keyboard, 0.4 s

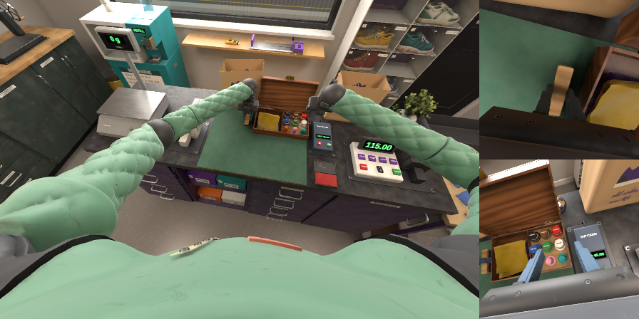R 366 604 656, 11 82 56, 98 0 -20, 59. L 45 765 760, 0 100 0, 98 0 -19, 25. Base. Head 0 58. Camera 1679, 0 85 52, 100 0 0

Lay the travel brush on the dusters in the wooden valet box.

L> d6 r41 s5 q1 x3
